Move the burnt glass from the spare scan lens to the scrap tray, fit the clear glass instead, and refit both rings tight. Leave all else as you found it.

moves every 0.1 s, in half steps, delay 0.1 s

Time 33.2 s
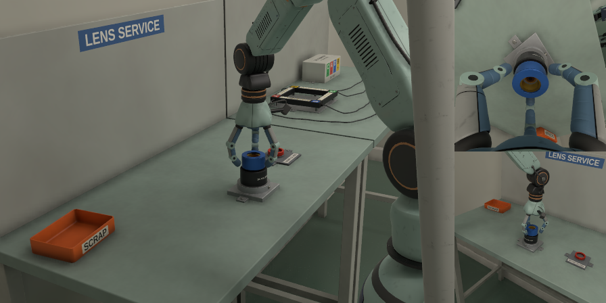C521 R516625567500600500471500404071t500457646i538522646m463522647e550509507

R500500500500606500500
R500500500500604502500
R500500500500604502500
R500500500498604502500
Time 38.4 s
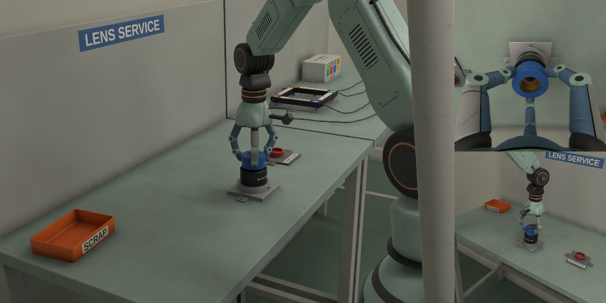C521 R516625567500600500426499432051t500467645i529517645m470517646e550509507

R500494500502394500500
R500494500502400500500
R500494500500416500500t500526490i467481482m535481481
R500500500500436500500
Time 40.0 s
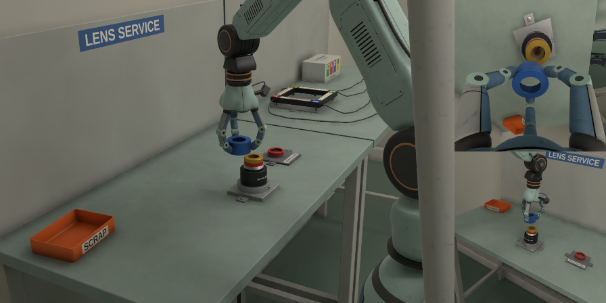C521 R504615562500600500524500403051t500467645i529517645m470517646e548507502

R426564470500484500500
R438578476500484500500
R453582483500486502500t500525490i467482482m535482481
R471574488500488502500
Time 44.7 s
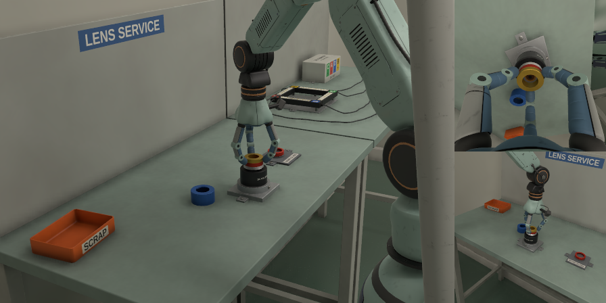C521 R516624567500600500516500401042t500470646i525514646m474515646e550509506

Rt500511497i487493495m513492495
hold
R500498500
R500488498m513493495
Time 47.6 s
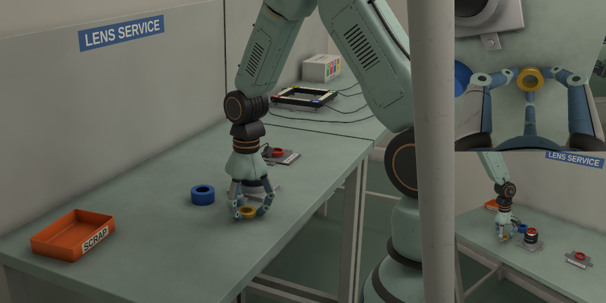C521 R510644533500600500540500408046t500469646i526516646m473516646e543508498

R500466500t500473500i524514500m476514500
R500436502500504500500t500477500i521512500
R502412508500508500500i514508500
R506408532500512500500t500495500m495503500
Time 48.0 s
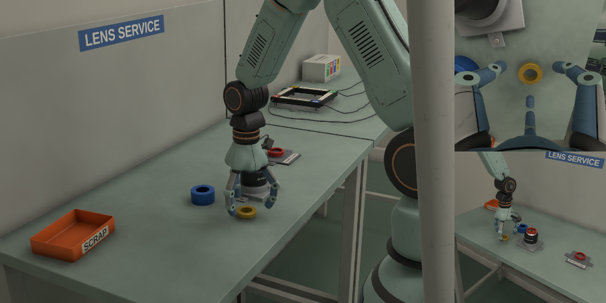C521 R510634533500600500538500407097t500443646i548528646m451528647e550502492

R509418558498514500500
R513438583498516500500
R516462599500518498500
R516486603500518498500
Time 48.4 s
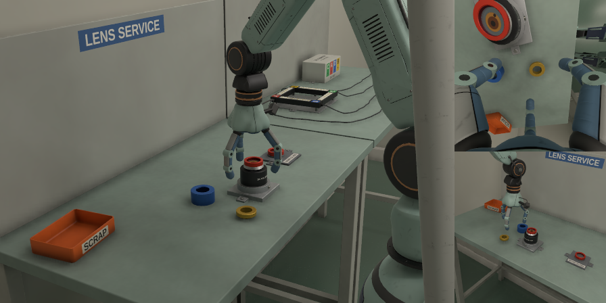C521 R513618547499600500527500404104t500440646i552530646m448530647e553502494

R516502597502516500500
R510512568502510500500
R506514540502506500500
R503510518502504500500
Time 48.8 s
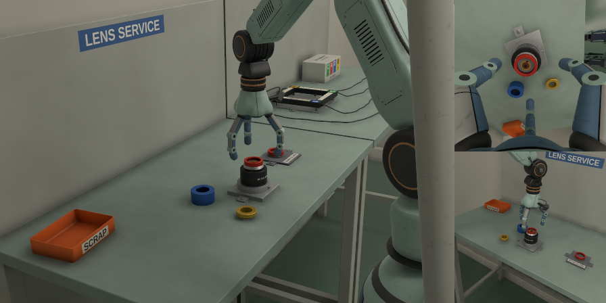C521 R515618565500600499518499402104t500440646i552530646m448530647e552507504

hold
hold
hold
hold
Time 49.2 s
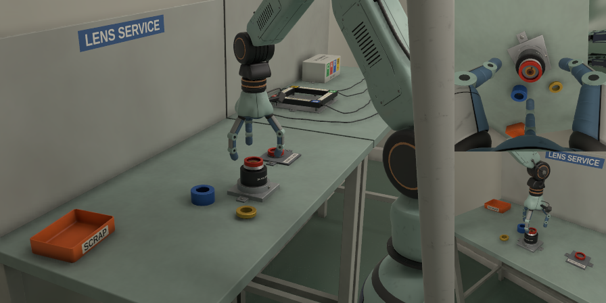C521 R516619567500600500516500401104t500440646i552530646m448530647e551507504

R500506500t500515500i489494500m510494500
R500514500
R500526498i489494500m510494500
R500532498t500503500i490494500m510494500
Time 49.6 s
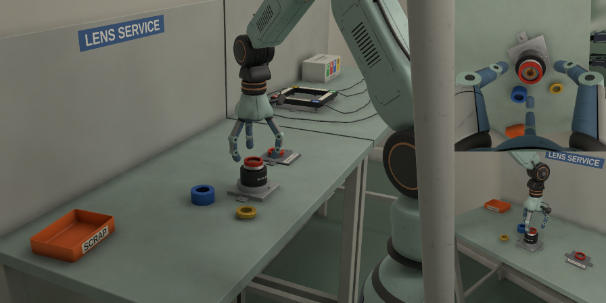C521 R516622566500600500516500401080t500454646i542525646m457525647e551508505

R500526500t500508500i490494500m510494500
R500518500t500511500i490494500m511494500
Rt500512500i490494500m511494500
R500504500t500512500i490494500m511494500
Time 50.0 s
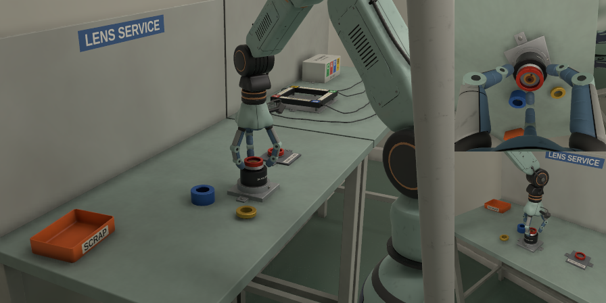C521 R516626566500600500516500401055t500464647i531518647m469518647e550510507

Rt500503500i499499500m502499500
R500500500t500505499i494497498m506497498
Rt500508497i490494496m511494496
Rt500512496i485491494m515491494
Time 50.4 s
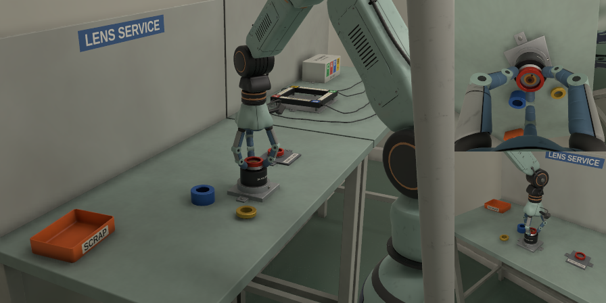C521 R516627566500600500516500401043t500470646i525515646m474515646e550510507

hold
Ri487493496
R500498500m513493495
R498488500
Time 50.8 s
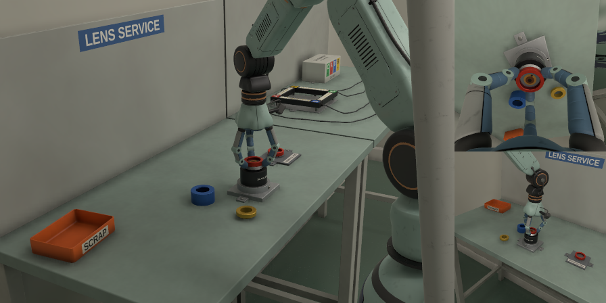C521 R516626566500600500516500401041t500471646i524514646m475514646e550510507

R492476496
R471472482
R444474465
R421482455
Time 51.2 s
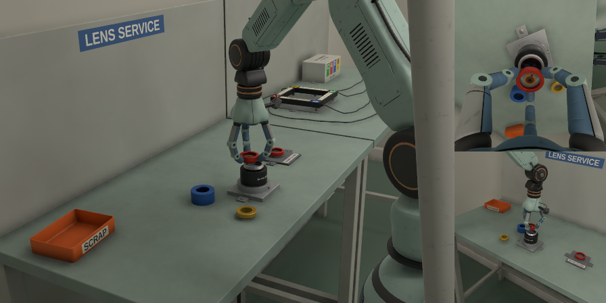C521 R509621563500600500516500401041t500471646i524514646m475514646e549508503

R411490447498502500500
R407496445
R404498444
R406500443
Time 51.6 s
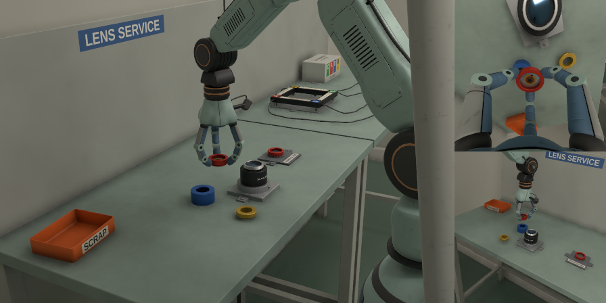C521 R492620552501600500515500401041t500471646i524514646m475514646e543509500

R406504443500502502500
R406506443
R407506445
R407506445i488492495
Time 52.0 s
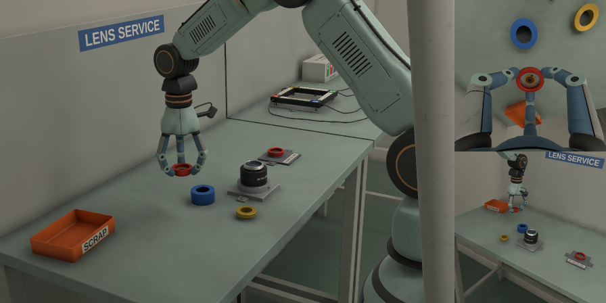C521 R469621539500600500514500401041t500471646i524514646m475514646e531515496

R406508443498502502500
R407510445
R407512445
R409514445500502500500
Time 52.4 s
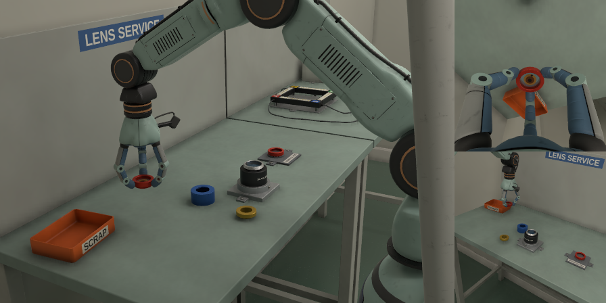C521 R448623526500600500514500401041t500471646i525514646m475514646e520524493

R406514443
R407516445
R411518447
R413522449
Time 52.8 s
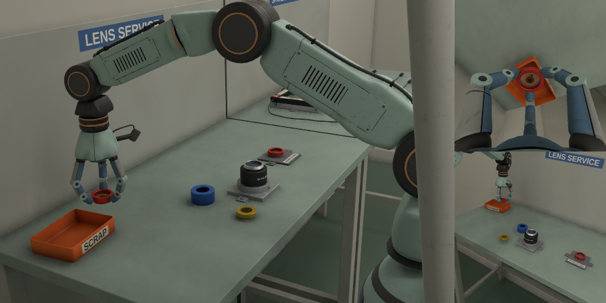C521 R428626514501600500513500401041t500471646i525514646m475514646e507540489

R421522453500502502500
R444522467
R469518482
R486510493
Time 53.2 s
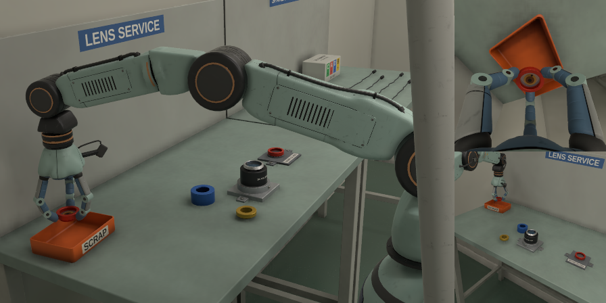C521 R415631507501600500512500401041t500471646i525514646m475514646e499555486

hold
hold
hold
hold
